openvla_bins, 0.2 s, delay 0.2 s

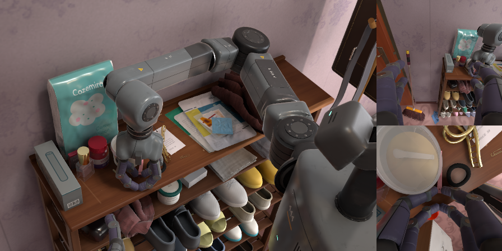R -127 138 1194, -8 70 71, 100 4 8, 4, tips 22 -11 176, 22 13 176, -22 7 175, -22 -7 175. L -211 225 815, -53 -40 75, 84 -37 39, 151, tips 22 88 176, 22 -88 176, -22 -88 176, -22 88 176. Camera 974, 9 -70 -71

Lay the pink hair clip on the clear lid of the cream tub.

139 116 111 128 128 128 0 128 128 128 128 128 128 128 128 128 128 128 128 128 128 128 128 128 128 255 128 128 128 128 128 128 128 128 128 128 128 128
